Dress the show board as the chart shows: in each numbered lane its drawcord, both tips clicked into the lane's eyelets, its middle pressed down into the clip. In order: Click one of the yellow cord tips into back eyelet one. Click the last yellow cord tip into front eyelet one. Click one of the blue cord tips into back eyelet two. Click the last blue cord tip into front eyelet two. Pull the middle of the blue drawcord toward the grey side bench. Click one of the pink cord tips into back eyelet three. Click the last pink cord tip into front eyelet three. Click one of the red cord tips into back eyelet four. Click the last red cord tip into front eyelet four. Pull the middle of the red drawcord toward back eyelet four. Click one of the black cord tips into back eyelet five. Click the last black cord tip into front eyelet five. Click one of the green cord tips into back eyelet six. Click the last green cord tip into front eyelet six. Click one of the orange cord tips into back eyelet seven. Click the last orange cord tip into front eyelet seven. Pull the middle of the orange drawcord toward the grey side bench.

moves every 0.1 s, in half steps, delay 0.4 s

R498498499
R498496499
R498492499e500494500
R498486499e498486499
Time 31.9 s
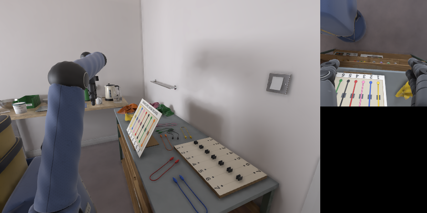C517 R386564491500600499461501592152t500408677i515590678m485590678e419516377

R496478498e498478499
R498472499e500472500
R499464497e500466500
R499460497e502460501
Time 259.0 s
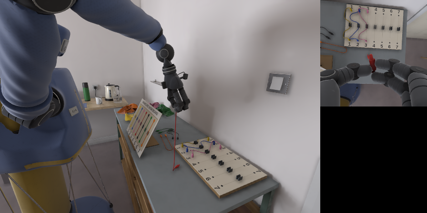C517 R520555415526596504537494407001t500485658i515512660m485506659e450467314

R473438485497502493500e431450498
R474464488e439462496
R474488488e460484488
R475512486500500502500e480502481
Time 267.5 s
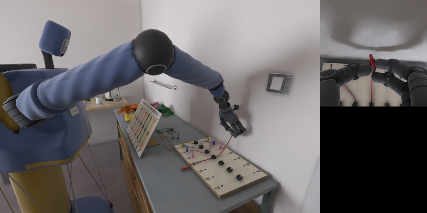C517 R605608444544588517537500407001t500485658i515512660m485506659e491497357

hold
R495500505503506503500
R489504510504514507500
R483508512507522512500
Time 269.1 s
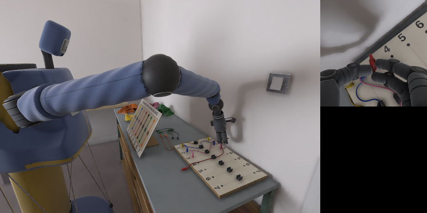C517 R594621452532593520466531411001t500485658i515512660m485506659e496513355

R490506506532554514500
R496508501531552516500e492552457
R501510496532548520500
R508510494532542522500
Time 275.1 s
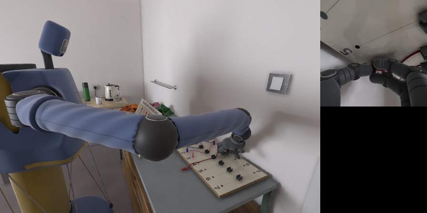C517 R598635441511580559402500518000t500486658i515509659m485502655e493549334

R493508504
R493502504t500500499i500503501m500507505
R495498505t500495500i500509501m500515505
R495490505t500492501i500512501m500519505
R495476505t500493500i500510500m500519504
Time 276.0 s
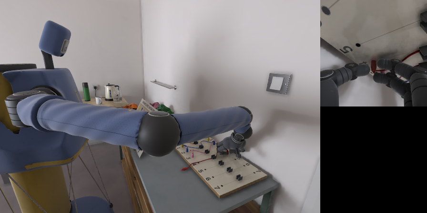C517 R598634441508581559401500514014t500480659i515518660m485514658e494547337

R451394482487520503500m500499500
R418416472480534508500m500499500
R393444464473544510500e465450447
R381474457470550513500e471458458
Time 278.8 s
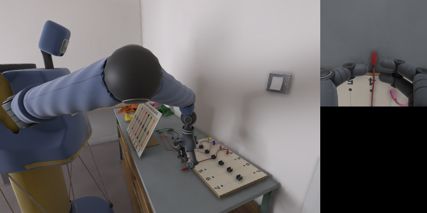C517 R531636414500600500463500593022t500477658i515522660m485522660e482508326

R498502501
hold
hold
Rt500505500i500496500m500495500
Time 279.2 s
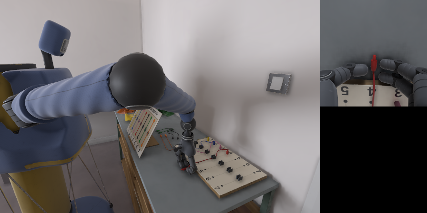C517 R531643414500600500464500593022t500477658i515522660m485522660e484512327

hold
Ri500496500m500495500
Rt500503500i500495500m500495500
Rt500503500m500495500
Rt500503500i500495500m500495500
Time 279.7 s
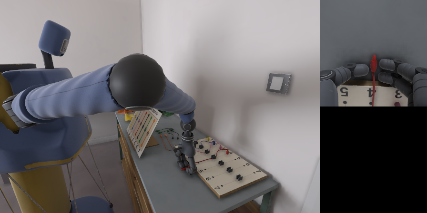C517 R531643414500600500464500593017t500480658i515520660m485519660e484512327

Rt500503500i500495500m500495500
Rt500499500i500501500m500495500
Rm500495500
Rm500494500
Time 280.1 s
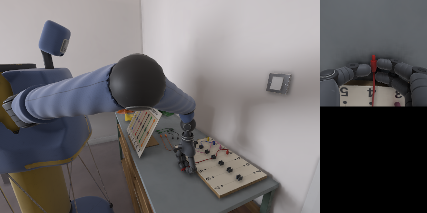C517 R531643414500600500464500593008t500484658i515515660m485513660e484512327

Rm500494500
Rt500502500i500499500m500499499
Rt500503499i500498500m500500499
hold
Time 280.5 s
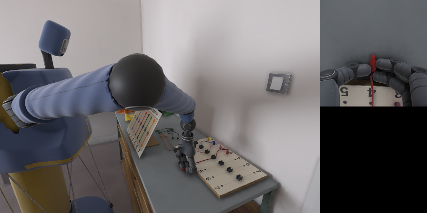C517 R531643414500600500464500593006t500483659i515515660m485508661e484512327

R498494501t500503499i500498499m500499499
R498486501
R498478501i500498499
R498472501
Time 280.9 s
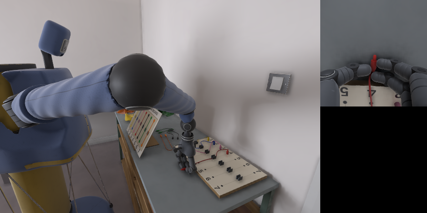C517 R531643414500600500464500593004t500484659i515515660m485506660e484512327

R498468501i500498500
R500460502
R500458502
R498464501t500502499
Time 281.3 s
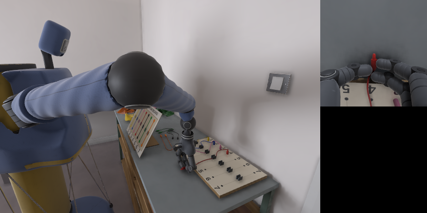C517 R531641414500600500464500593001t500486658i515514660m485506660e484511326

R498478501
R498488501m500499499
Ri500498499
Rm500499500
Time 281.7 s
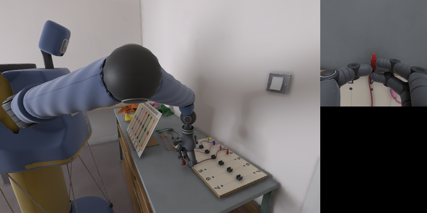C517 R531633414500600500464500593001t500486658i515513660m485506660e482508325

hold
R499494504500496500500
R498492510501488496500e498494500
R498486516504476493500e496490501
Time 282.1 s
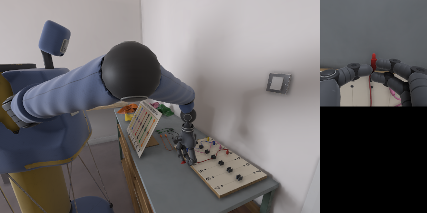C517 R531631414500600500464500593001t500486658i515513660m485505659e481507325

R497482522504466491500
R495478528507456489500
R496476534510448486500
R501478537514444485500e484500474
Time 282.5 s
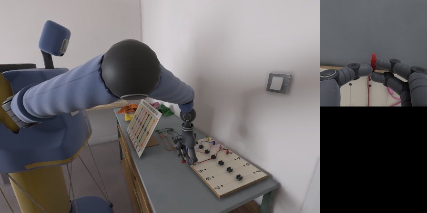C517 R531631415502600501458500591001t500486658i515513660m485505660e481506325

R507484541518442486500
R511490542522442487500m500499499
R515496541524442487500
R519498540526444488500e485536459
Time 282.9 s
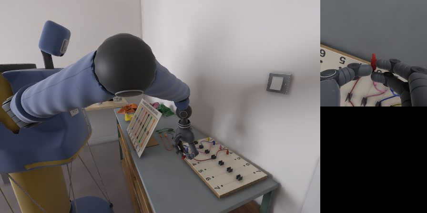C517 R531627422509599508430500572001t500486658i515513660m485505660e479504323

R519498540529446490500m500499500e489534469
R519500531528448494500e492538471
R521504515528450496500
R526508496529452499500t500503499i500497499
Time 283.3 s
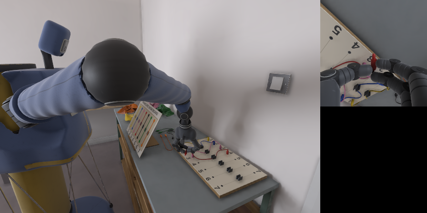C517 R534625431511596527407500537001t500486658i515513660m485505659e476507317

R528512478531454501500
R530514470530456503500
R526514469525462506500m500499500
R522510478519470505500
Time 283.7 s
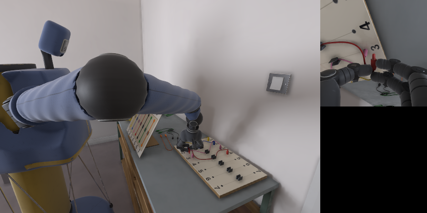C517 R539626436500588547400500500001t500486658i515513660m485504659e475513312

R514506485514478503500
R506502491508488502500
R500500498504496501500t500502499
R498498501
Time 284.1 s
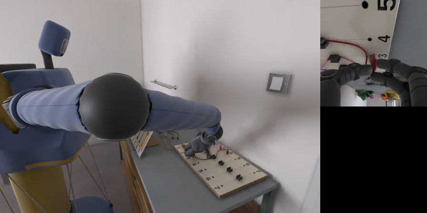C517 R544629430481578560405500470000t500486659i515513660m485504659e476520311

Re504496507
hold
hold
hold
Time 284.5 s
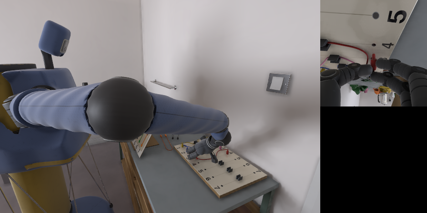C517 R546630429475574562407501462000t500486659i515513660m485504660e478522312

hold
R498500500503500503500
R499502498507500504500
R499506496511500505500
R501504496512500503500
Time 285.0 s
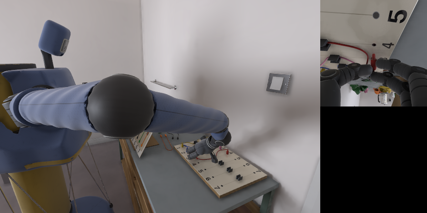C517 R546630429475574562407500463000t500486659i515513660m485504659e478521313

R499504498511500505500
R499506498509500504500
R501506496508500502500
R503508495506500501500
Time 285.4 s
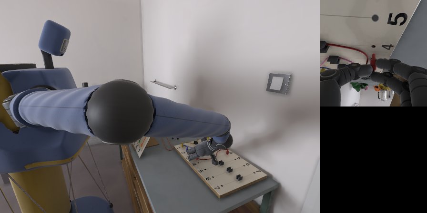C517 R546630428473571566407500462000t500486659i515513660m485504659e478524312

R501508494
R501506496
hold
hold
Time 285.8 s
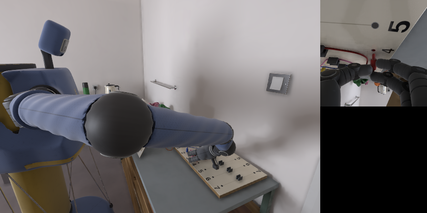C517 R546632427471565570407500462000t500486659i515513660m485504659e477529310

hold
hold
hold
R498498501
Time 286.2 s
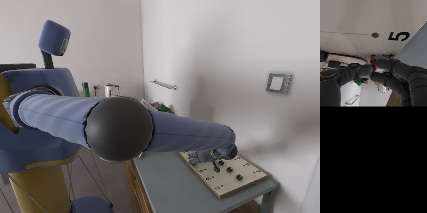C517 R547634426471564571407500462000t500486659i515513660m485504659e477530310

hold
R494498501
R494498499
hold
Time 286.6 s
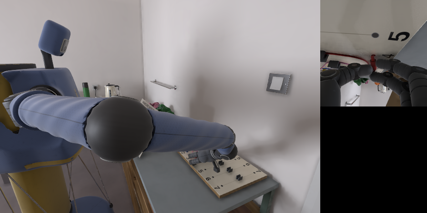C517 R547634426471564571407500462000t500486659i515513660m485503659e477530310

R498498500
hold
R498498501
hold
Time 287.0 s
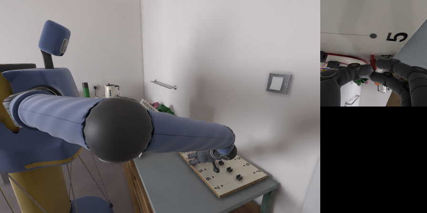C517 R546634426471564571407500462000t500486659i515513660m485503659e477530309

hold
R501496496
R504496493
R507496489
R507496489
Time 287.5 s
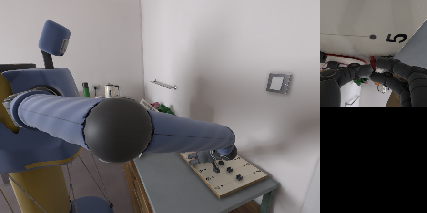C517 R546634426471564571407500462000t500486659i515513660m485503659e477531309

R507498487
R508500485
R508502485
R508504485498500500500
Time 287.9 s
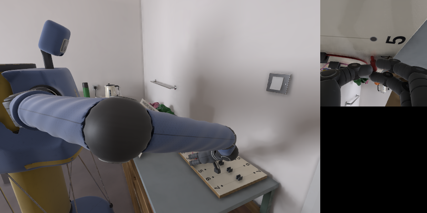C517 R547634424471564571407500462000t500486659i515513661m485503659e477530309

R504508491492500498500
R501512496485500494500t500502499m500500501
R498516500481500493500
R496518499479502493500
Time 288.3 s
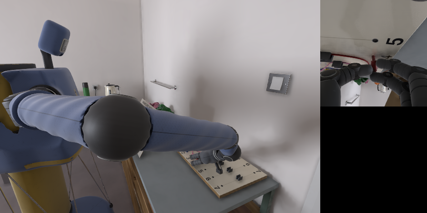C517 R549632422471564571407500462000t500487659i515514661m485503659e477530309

R496520499479502493500i500499500
R497522497481500493500
R496526499484500496500
R494526499490500498500e508508510
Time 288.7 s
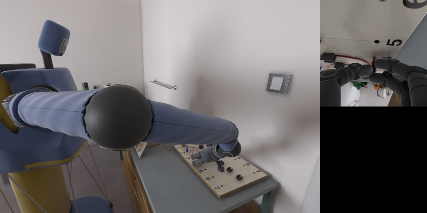C517 R550632421473570566408501462000t500487659i515511659m485501656e478525312

R492522500494500499500e505518503
R488524499496500501500e506526501
Re506522501
hold
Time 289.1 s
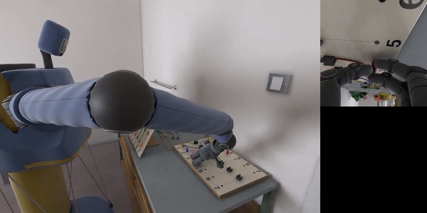C517 R550634421477579557407501462000t500487658i515510659m485500654e479520315

hold
hold
R492512498
R494504499
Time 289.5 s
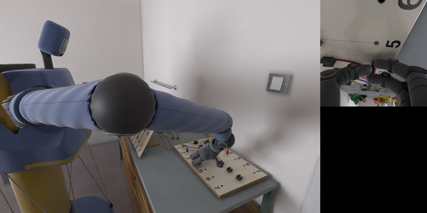C517 R550634421478580555408501462000t500485659i515510659m485498652e479521315

R495502497
R493504496
R490510498
R492516500t500504498
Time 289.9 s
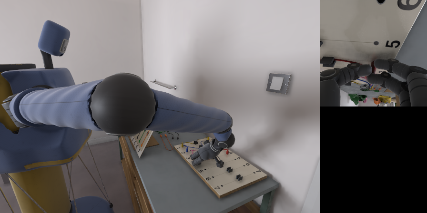C517 R550634421478581555407500462000t500485659i515510659m485498653e479521315

R494520501
R494520501
R496520501
R495520503
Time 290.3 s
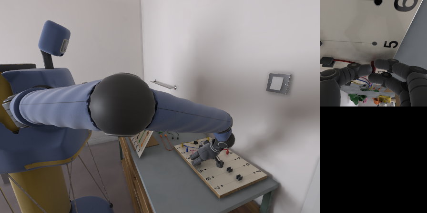C517 R549634420478581555407500462000t500485659i515510659m485500655e479521314

hold
hold
R495510503
R495504503
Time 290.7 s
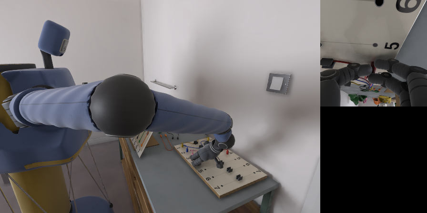C517 R550635420478581555408500462000t500485659i515510659m485500654e479522314

R495510505
R495518505
R495520505
R495520505498500500500
hold
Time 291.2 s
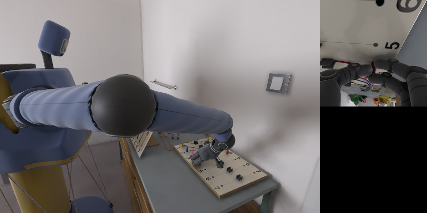C517 R550635420478581555407500462000t500486659i515510659m485500654e479522315

R495520505
R494520507
R492520506
R491518504
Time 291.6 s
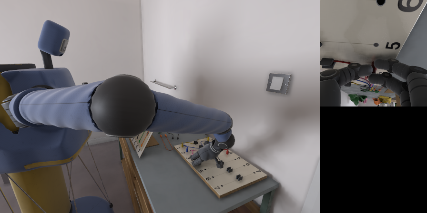C517 R550635421478581555408501462000t500486659i515510659m485500653e479522315

R489518502
R490518500
R492518498
R494518499
R498518500
R500518500
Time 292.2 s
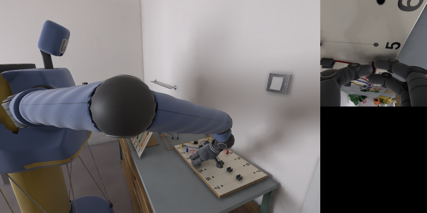C517 R550635421478581555407501462000t500486659i515510659m485500653e479522314

R501518502
R501518506
R498520510
R491520510
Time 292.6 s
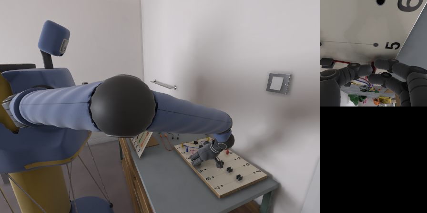C517 R550635421478581555408501462000t500486659i515510659m485500653e479522315

R487518509
R485518505
R484518500
R487518495
